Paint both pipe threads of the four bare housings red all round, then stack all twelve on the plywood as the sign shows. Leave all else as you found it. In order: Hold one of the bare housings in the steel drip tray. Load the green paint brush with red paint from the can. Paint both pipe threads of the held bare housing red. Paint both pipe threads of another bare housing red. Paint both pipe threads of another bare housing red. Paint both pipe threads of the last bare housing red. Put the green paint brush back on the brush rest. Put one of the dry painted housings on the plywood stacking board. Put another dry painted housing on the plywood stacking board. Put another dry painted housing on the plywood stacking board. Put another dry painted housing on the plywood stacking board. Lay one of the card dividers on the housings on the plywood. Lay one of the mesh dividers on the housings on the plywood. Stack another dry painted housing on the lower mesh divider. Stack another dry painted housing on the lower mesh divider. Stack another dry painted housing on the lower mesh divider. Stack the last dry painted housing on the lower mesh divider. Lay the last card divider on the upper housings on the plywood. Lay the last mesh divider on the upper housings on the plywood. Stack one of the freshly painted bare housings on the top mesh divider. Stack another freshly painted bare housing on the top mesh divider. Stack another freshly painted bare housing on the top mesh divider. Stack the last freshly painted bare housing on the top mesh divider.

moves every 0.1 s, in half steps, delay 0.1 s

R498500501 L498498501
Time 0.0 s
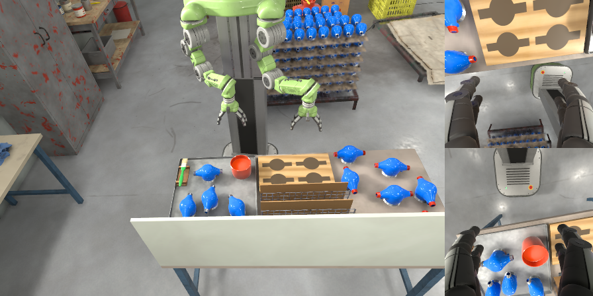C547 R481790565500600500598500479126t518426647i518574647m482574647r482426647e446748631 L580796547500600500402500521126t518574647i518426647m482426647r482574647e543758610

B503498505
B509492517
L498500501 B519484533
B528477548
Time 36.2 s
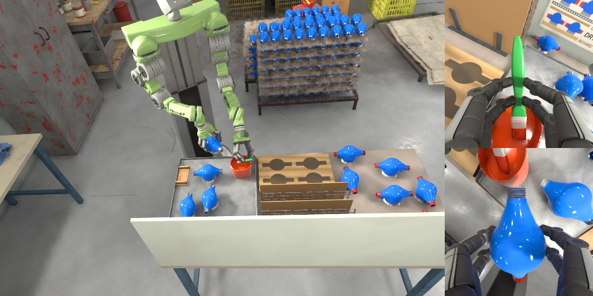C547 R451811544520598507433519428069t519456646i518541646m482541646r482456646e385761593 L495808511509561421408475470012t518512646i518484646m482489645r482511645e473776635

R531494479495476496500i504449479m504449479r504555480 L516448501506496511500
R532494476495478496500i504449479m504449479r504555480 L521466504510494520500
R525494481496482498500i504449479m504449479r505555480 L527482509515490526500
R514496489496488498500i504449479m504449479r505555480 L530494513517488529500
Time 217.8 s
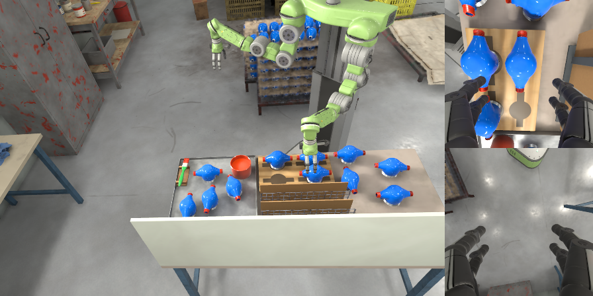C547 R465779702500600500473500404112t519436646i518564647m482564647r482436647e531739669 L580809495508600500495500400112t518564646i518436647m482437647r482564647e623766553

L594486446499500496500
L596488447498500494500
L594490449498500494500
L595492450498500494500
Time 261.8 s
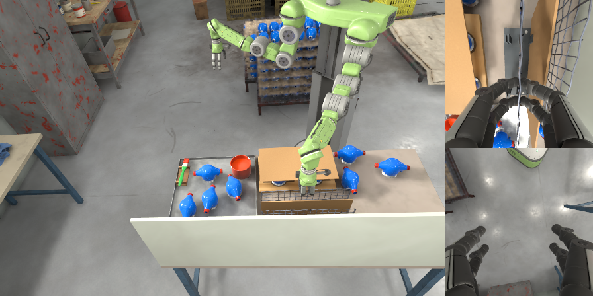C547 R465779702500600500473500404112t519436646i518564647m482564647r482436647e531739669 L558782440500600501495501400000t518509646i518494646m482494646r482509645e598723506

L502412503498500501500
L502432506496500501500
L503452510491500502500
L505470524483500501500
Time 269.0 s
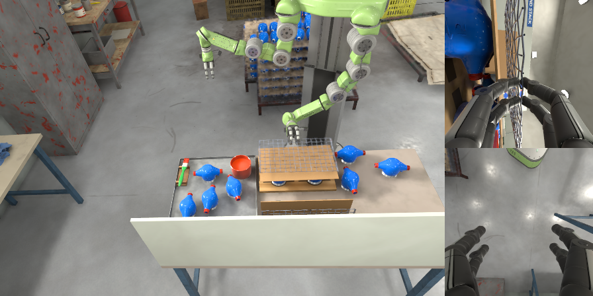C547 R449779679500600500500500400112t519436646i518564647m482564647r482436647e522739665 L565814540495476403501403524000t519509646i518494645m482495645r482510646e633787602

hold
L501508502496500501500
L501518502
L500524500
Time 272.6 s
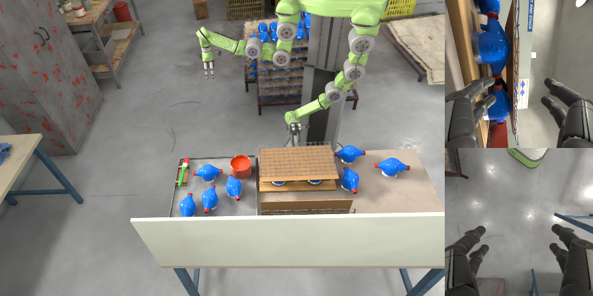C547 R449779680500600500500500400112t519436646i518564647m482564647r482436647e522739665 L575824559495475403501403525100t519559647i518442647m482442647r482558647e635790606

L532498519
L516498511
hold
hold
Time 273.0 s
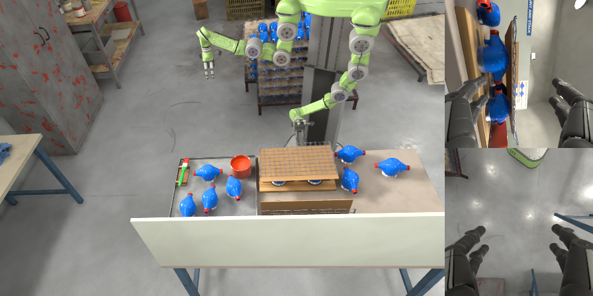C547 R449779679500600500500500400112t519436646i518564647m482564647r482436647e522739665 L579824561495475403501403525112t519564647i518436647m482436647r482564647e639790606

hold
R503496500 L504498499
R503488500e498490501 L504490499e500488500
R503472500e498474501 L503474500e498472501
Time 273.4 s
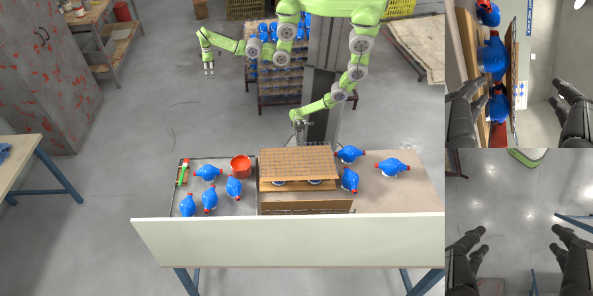C547 R449779680500600500500500400112t519436646i518564647m482564647r482436647e522738665 L579824561495475403501403525112t519564647i518436647m482436647r482564647e639790606

R503456500e498460501 L501458502e500458500
R504448502e498452501 L503448500e504454499
R504446502e498450501 L503448500e504452499
R503454500e500456500 L503456500e496454501
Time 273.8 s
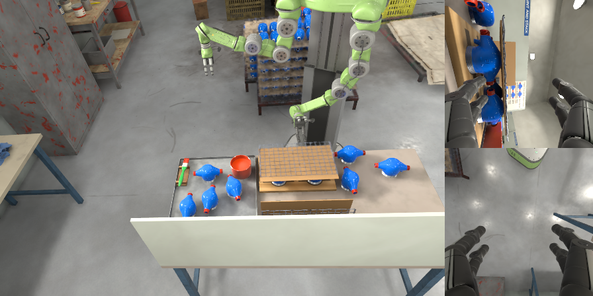C547 R449768680500600500500500400112t519436646i518564647m482564647r482436647e522728665 L579814561495475403501403525112t519564647i518436647m482436647r482564647e640781605

R503470500e500468500 L500470500e491462502
Le494480502
R503498500
L503500500
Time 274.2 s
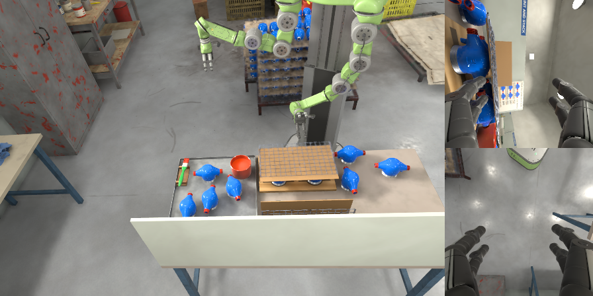C547 R449765680500600500500500400112t519436646i518564647m482564647r482436647e522724665 L579810561495475403501403525112t519564647i518436647m482436647r482564647e638776606

hold
hold
L510496497503496500500
L515494494506492501500
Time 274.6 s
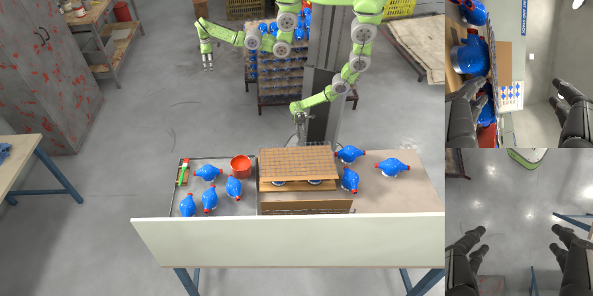C547 R449765680500600500500500400112t519436646i518564647m482564647r482436647e522724665 L579810561496476403501403524112t519564647i518436647m482436647r482564647e639776606

L520492490511484502500
L523490487514476502500
L528488484517470502500
L533486480520466503500
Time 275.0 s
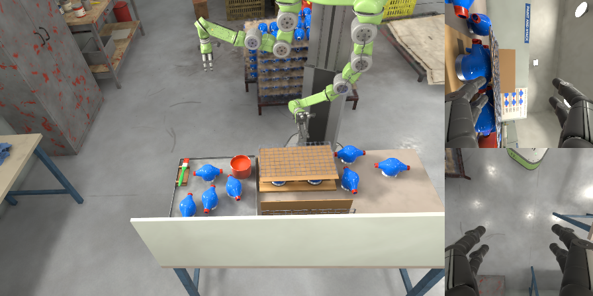C547 R449765680500600500500500400112t519436646i518564647m482564647r482436647e522724665 L583809559508483402499401517112t519564647i518436647m482436647r482564647e640775605

L536486478521466504500
L537486479519466505500
L535488481516468505500
L533488480515470506500
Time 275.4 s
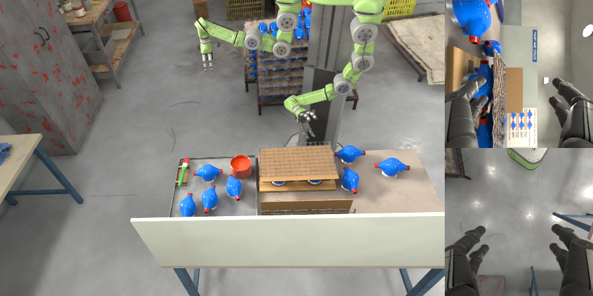C547 R449765680500600500500500400112t519436646i518564647m482564647r482436647e522724665 L591807555532498405499400502112t519564647i518436647m482436647r482564647e640775604

L531490479515472506500
L533490480514472509500
L535488481514472509500
L539486478514470509500
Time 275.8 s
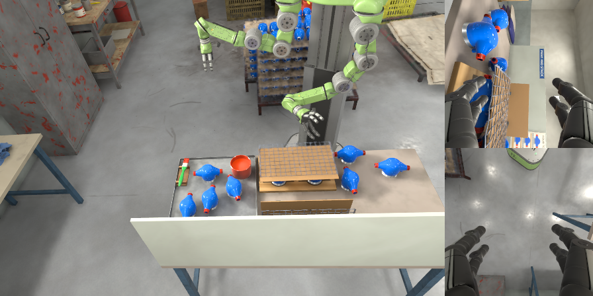C547 R449765680500600500500500400112t519436646i518564647m482564647r482436647e522724665 L598805551550510414505401491112t519564647i518436647m482436647r482564647e637765602

L539486475516468511500
L541486474515466514500
L542486473515466516500
L542488473514466515500
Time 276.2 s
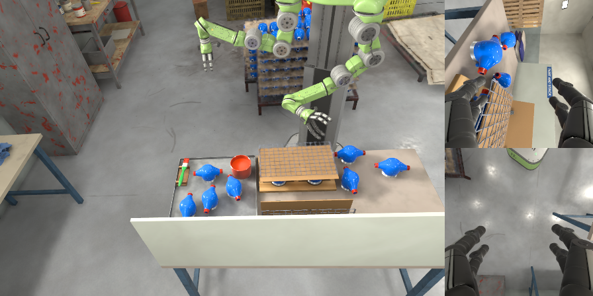C547 R449765680500600500500500400112t519436646i518564647m482564647r482436647e522724665 L608803545569526432519403482112t519564647i518436647m482436647r482564647e635756599

L544488472512466516500
L544488472512466516500
L545490473511466517500
L545490473509466518500
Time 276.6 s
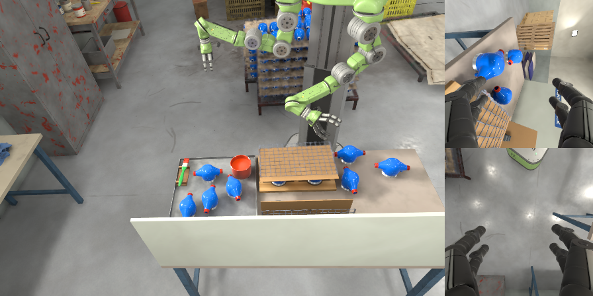C547 R449765680500600500500500400112t519436646i518564647m482564647r482436647e522724665 L616801541578538451532408479112t519564647i518436647m482436647r482564647e636751596

L547490472509468518500
L547490472507468520500
L547490472507466520500
L547490472505466519500
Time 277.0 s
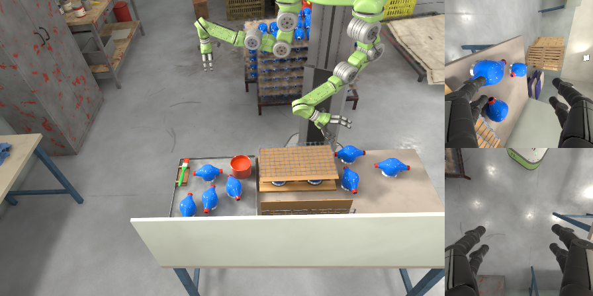C547 R449765680500600500500500400112t519436646i518564647m482564647r482436647e522724665 L626799535581554476551416485112t519564647i518436647m482436647r482564647e638748592

L548492474505466519500
Re500502500 L548492474503468520500e507476480
L549492473500468520500e510486480
L549492473499468521500e511498482
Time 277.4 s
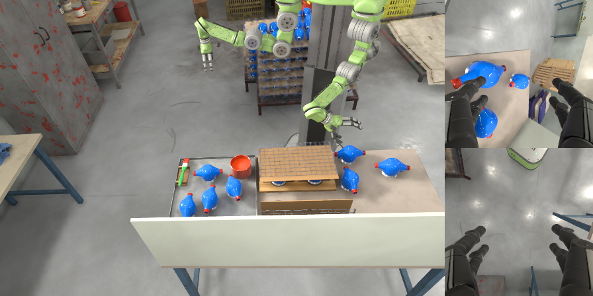C547 R449765680500600500500500400112t519436646i518564647m482564647r482436647e522724665 L635798530577564495564423495112t519564647i518436647m482436647r482564647e639744588

L549496473499466521500e511500479
L548494474497466520500e510492477
L548494474496468518500e512492476
L548496474495468519500
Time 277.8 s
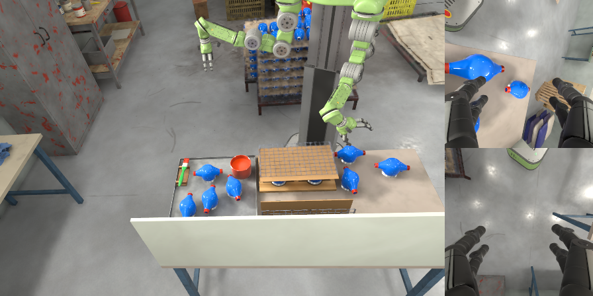C547 R449765680500600500500500400112t519436646i518564647m482564647r482436647e522725665 L645798524564576514574435516112t519564647i518436647m482436647r482564647e642744584

L549496473495468519500
L549498475493466520500
L549498475492466519500
L549500475491466517500
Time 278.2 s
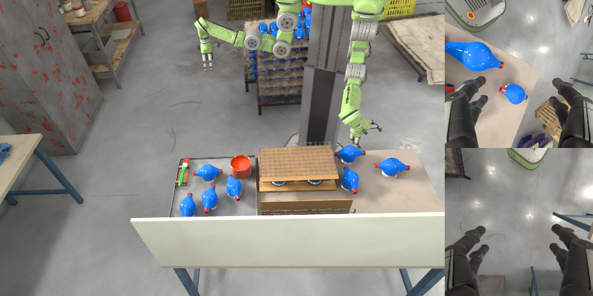C547 R449765680500600500500500400112t519436646i518564647m482564647r482436647e522725665 L655798519547585524576447537112t519564647i518436647m482436647r482564647e645742579

L549502475489468516500
L547504477488468517500
L547504477485468516500
L547506477485466516500
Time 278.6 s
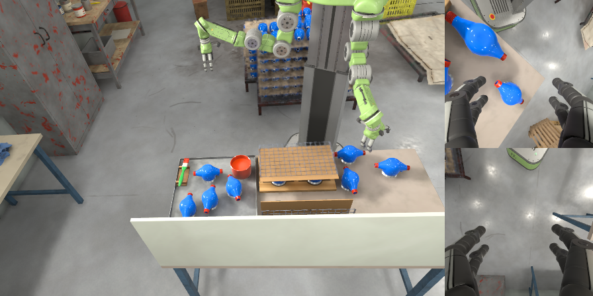C547 R449765680500600500500500400112t519436646i518564647m482564647r482436647e522725665 L663798515533591526571458556112t519564647i518436647m482436647r482564647e650741575

L547508479485466514500
L547508479484468512500
L545512481484468512500
R503498500 L544514479481468512500
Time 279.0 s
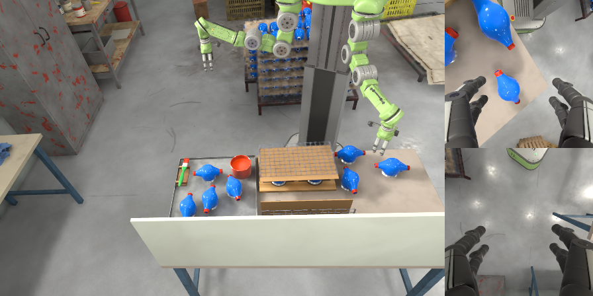C547 R449765680500600500500500400112t519436646i518564647m482564647r482436647e522725665 L672800510517596522559472576112t519564647i518436647m482436647r482564647e655742572

L543518480481466512500
L541522481482466509500
L539526483480468507500
L536532485480468507500
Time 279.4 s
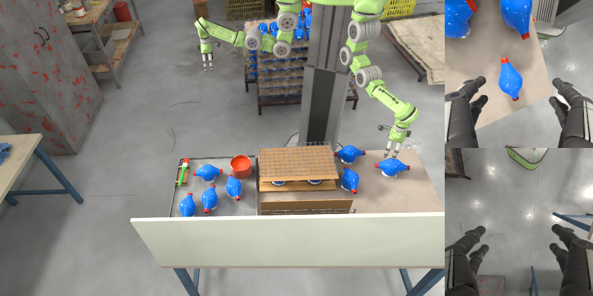C547 R449765679500600500500500400112t519436646i518564647m482564647r482436647e522725665 L681805505504599511537488592112t519564647i518436647m482436647r482564647e659744573

L533538487482470506500
L526542491485478504500
L517542492490486500500
L512540496494492499500
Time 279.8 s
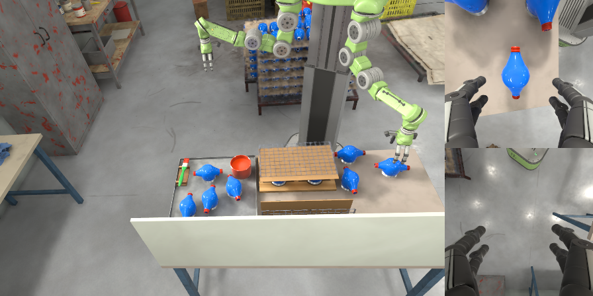C547 R449765679500600500500500400112t519436646i518564647m482564647r482436647e522725665 L686813502500600502522498598112t519564647i518436647m482436647r482564647e661749574

L506536498
Re500498500 L503522500e500518500
hold
hold
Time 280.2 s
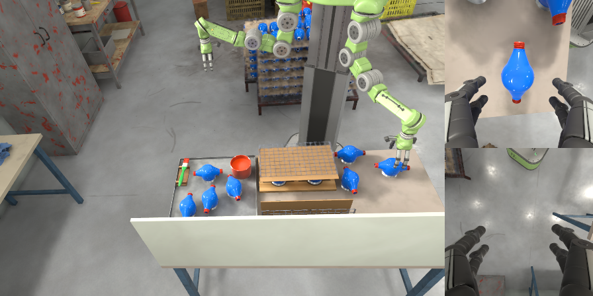C547 R449765679500600500500500400112t519436646i518564647m482564647r482436647e522725665 L687819501500600500520500598112t519564647i518436647m482436647r482564647e661752574

hold
hold
hold
L503500500
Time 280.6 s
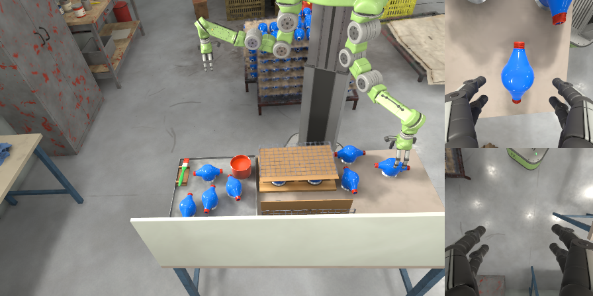C547 R449765679500600500500500400112t519436646i518564647m482564647r482436647e522725665 L687819502500600500520500598112t519564647i518436647m482436647r482564647e661752574

hold
L501506502t500493500i500505500m500505500r500495500
L500518500t500487500i500511500m500511500r500490500
L497534500498502501500i500511500m500511500r500489500
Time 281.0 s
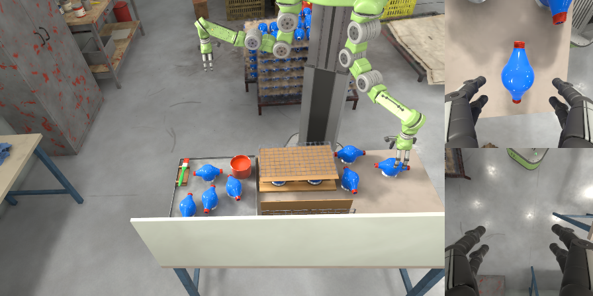C547 R449765679500600500500500400112t519436646i518564647m482564647r482436647e522725665 L687821501500600500520500598101t519558647i518441647m482440647r482560647e661752574

L496552498498504501500t500493500i500511500m500511500r500489500
L498562497500504500500t500497500i500511500m500511500r500489500
L499564498500502500500t500497500i500511500m500511500r500489500
L501556502t500495500i500511500m500511500r500489500
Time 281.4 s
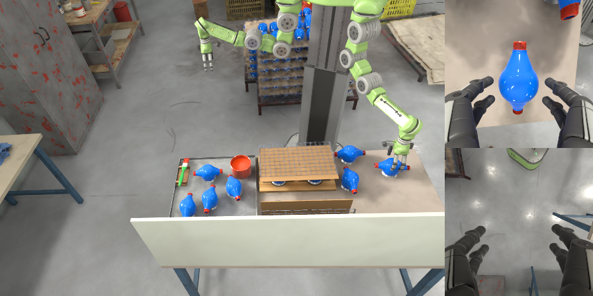C547 R449765679500600500500500400112t519436646i518564647m482564647r482436647e522725665 L686833501500600500522500598080t519550647i518454647m482454647r482546647e662756572

L502542503t500493500i500505500m500505500r500496500
L502526503t500492500i500500499m500499500r500500499
Lt500503500i500502500m500502500r500498500
Lt500490499i500524497m500524496r500477497
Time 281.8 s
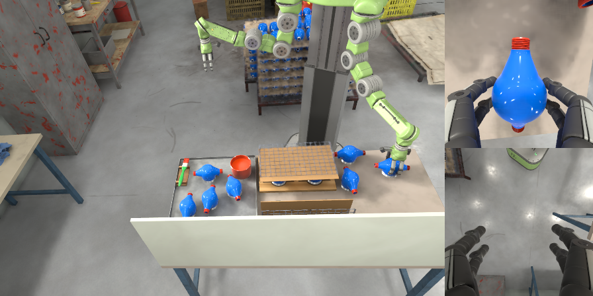C547 R449765679500600500500500400112t519436646i518564647m482564647r482436647e522725665 L686839501500600500522500598075t519545647i518454646m482455647r482545646e662758572

Lt500475495i500545488m500545487r500458489
Lt500462490i500555479m500554478r500445479
L501500502i500552480m500552480
Lt499464491
